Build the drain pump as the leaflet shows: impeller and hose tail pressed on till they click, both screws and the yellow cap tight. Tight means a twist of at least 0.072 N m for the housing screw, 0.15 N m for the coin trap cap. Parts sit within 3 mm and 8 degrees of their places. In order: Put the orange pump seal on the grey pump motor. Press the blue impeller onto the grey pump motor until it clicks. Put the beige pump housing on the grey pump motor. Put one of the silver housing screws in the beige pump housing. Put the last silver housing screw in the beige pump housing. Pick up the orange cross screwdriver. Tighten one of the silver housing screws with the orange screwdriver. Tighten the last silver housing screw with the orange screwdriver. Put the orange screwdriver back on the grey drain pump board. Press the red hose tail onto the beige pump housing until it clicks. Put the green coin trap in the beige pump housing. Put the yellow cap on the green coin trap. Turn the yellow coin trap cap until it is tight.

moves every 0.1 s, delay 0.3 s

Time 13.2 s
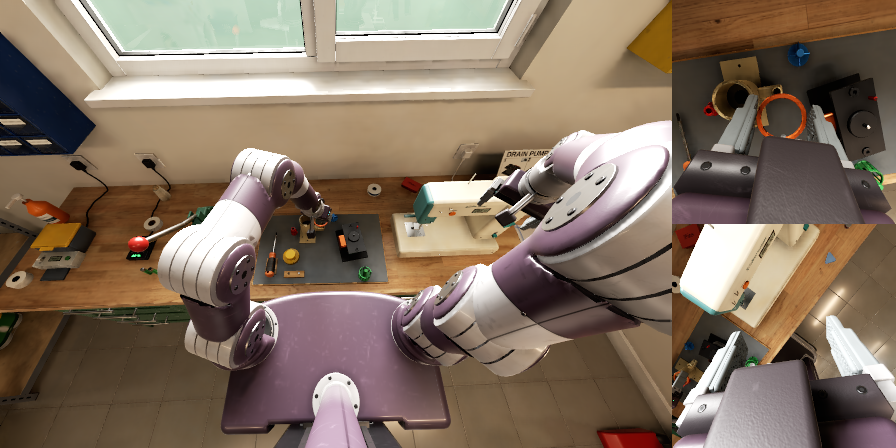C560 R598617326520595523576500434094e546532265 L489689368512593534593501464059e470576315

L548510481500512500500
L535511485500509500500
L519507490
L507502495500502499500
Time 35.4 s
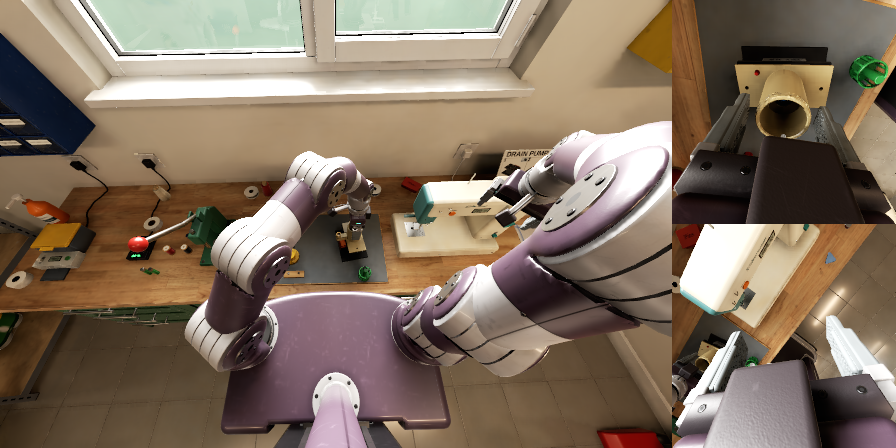C560 R598617326520595523576500434094e545532265 L514686356500600500503500400077e488577317

hold
hold
hold
L488494494506497496494
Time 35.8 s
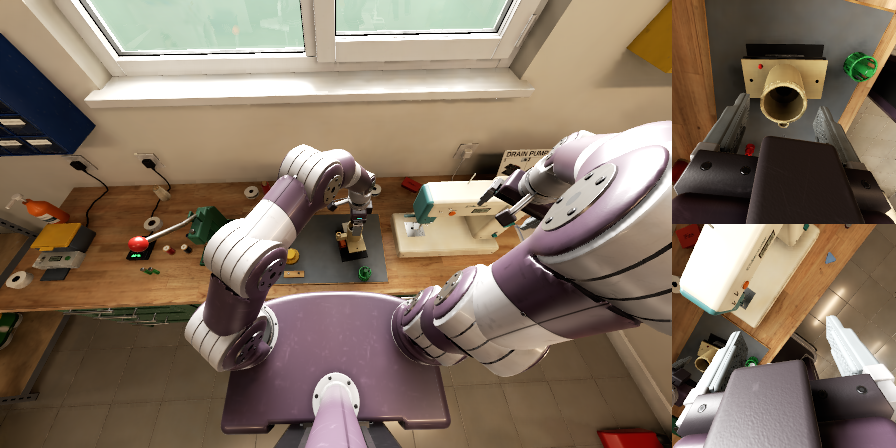C560 R598617326520595523576500434094e545532265 L514680356500600500503500400077e487573315

L476490489512495491484
L464492484517492489500
L456498481517490490489
L452505477512489492500
L452512476505488496491
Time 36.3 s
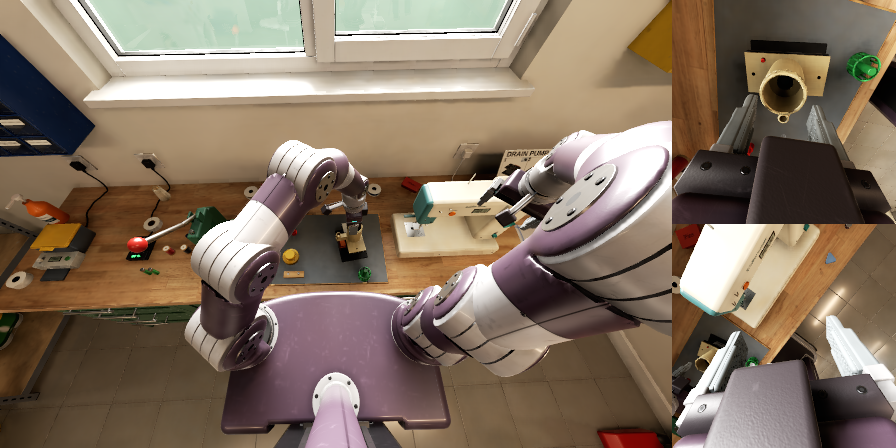C560 R598617326519595523576500434094e545532265 L508678353507599512508511401061e479564309

L451518476501487499500
L450521477500486500494
L451525478500486500500
L452529477499485500496
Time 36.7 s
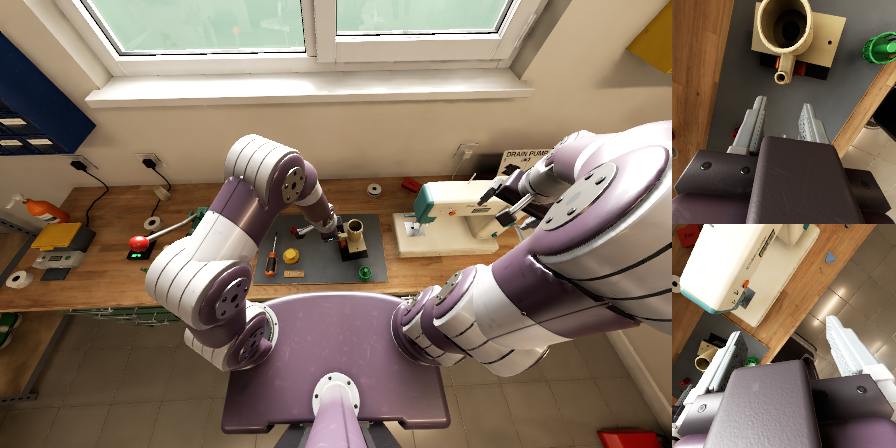C559 R598617326519595523576500435094e546532266 L490681344513595528526524406041e470562306

L454531477497483501500
L456533477493482502497
L460533477487483502500
L464531478482484502500
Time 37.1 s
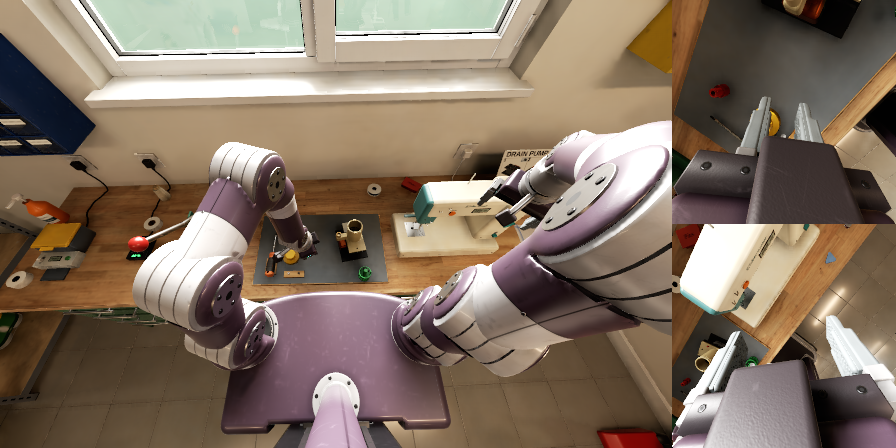C560 R598617326519595523576500435094e546532266 L470692334509595529545522414031e462569311

L471526481482487502500
L480518486485490502500
L489509492491494501500
L496503497496498501503
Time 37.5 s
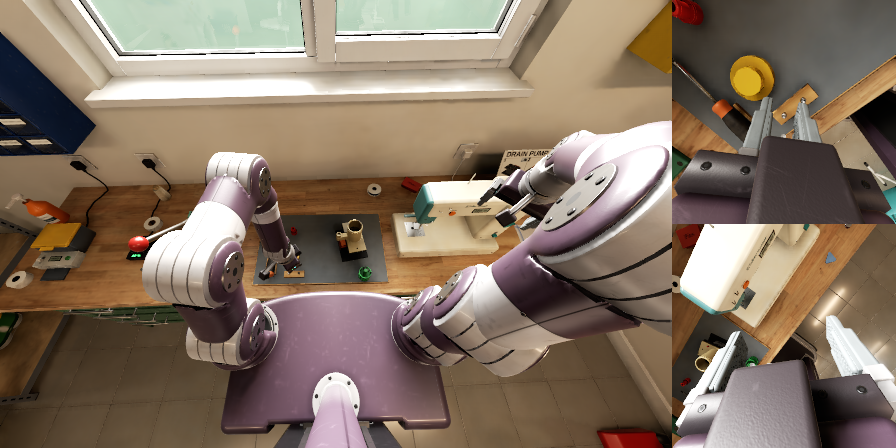C560 R598617326519595523576500435094e546532265 L454705324502599511564507424028e452579319

L500500499
L501499500500500500496
hold
hold
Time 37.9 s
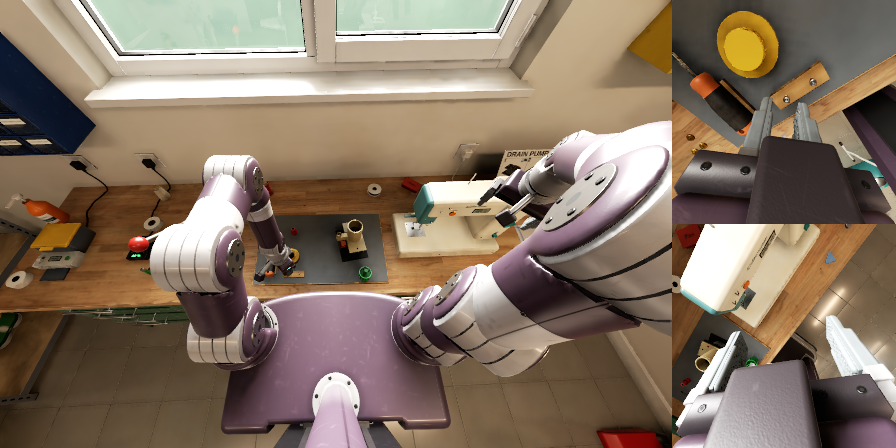C560 R598617326520595523576500434094e546532265 L451709322500600500569500428031e451582321

L499500499
hold
hold
L501509499
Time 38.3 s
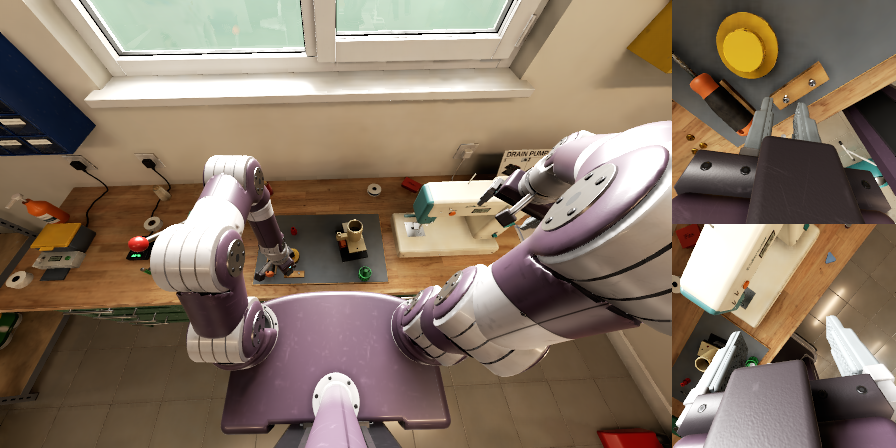C560 R598617326520595523576500434094e546532265 L451709322500600500569500428026e451581321

L502518498
L502519498
L501514498
L500507499
hold
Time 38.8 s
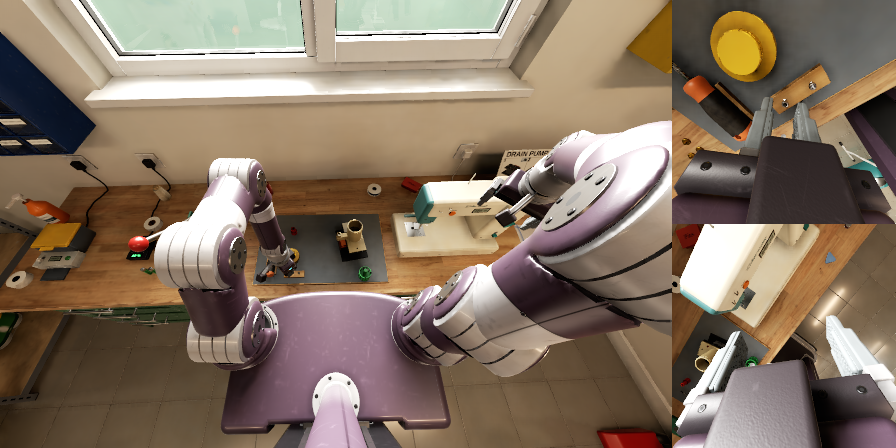C560 R598617326520595523576500434094e546532266 L451714321500600499569499428026e451587323

hold
L499500499501500500474
hold
hold
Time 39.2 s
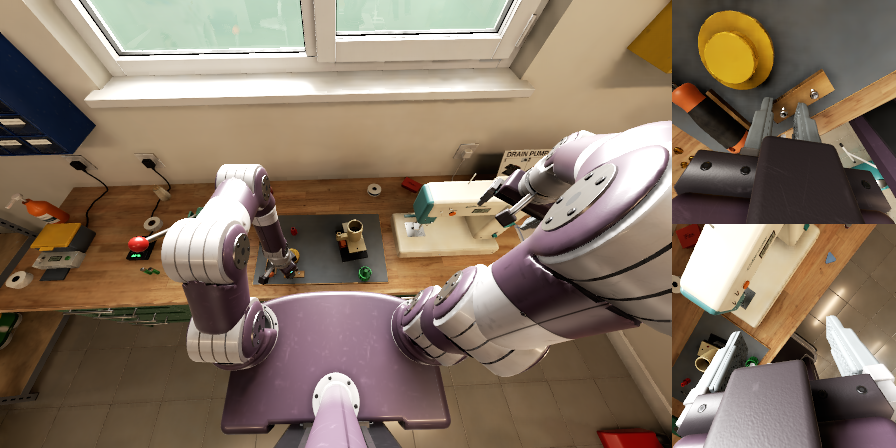C560 R598617326520595523576500434094e546532265 L451716321500600500569500428026e451589323

L500499499
L500498499
L500493500
L501487501
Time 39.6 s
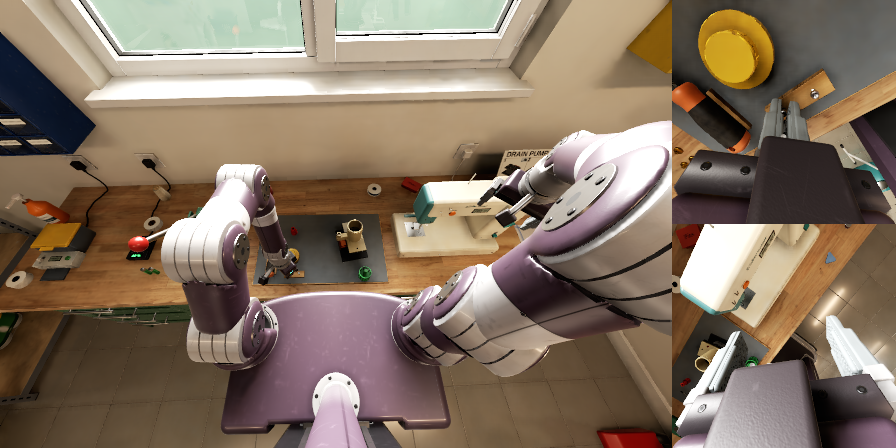C560 R598617326520595523576500434094e546532265 L451717321500600500569500428008e451589323

L505481503500503500500
L511476507500505500500
Re499500500 L518469513499508500500e516470495
Re500500499 L522462517499510500500e518465497
